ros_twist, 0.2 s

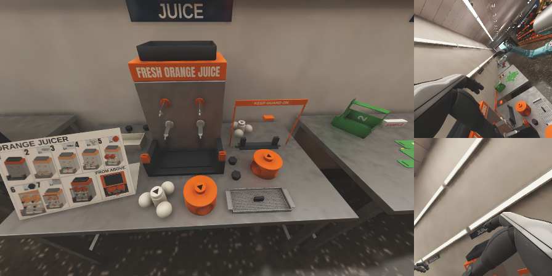R 425 -296 675, 13 99 -6, 94 -10 34, 96, tips 15 -12 123, 21 106 124, 4 106 125. L 463 298 632, 16 -47 -87, -29 82 -50, 96, tips 15 12 123, 24 -105 124, 6 -106 125. Base. Head 1 39. Camera 165 1 595, 77 1 -63, 2 -100 0

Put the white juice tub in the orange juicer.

right_twist: {linear: {x: 0.000, y: 0.000, z: 0.000}, angular: {x: 0.00, y: 0.00, z: 0.00}}
right_gripper: {position: 0.096}
right_thumb: {thumb_x: 0.000, thumb_y: 0.000, thumb_z: 0.000}
right_index: {index_x: 0.000, index_y: 0.000, index_z: 0.000}
right_middle: {middle_x: 0.000, middle_y: 0.000, middle_z: 0.000}
left_twist: {linear: {x: 0.000, y: 0.000, z: 0.000}, angular: {x: 0.00, y: 0.00, z: 0.00}}
left_gripper: {position: 0.096}
left_thumb: {thumb_x: 0.000, thumb_y: 0.000, thumb_z: 0.000}
left_index: {index_x: 0.000, index_y: 0.000, index_z: 0.000}
left_middle: {middle_x: 0.000, middle_y: 0.000, middle_z: 0.000}
cmd_vel: {linear: {x: 0.000, y: 0.003}, angular: {z: -0.01}}
head: {pan: 0.00, tilt: 0.00}
